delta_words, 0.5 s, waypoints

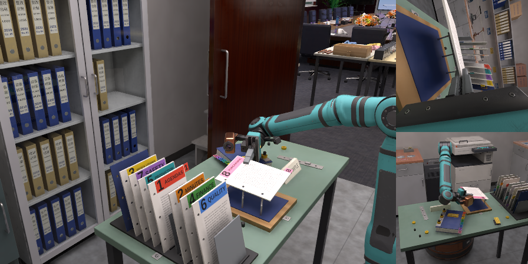R 177 570 1104, -37 22 -90, -13 -97 -18, 4. Base. Camera 695, 0 38 93, 100 0 0

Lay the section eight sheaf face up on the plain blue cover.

R left 1 down 15 near 2 tipright 1 close 4 B500500500
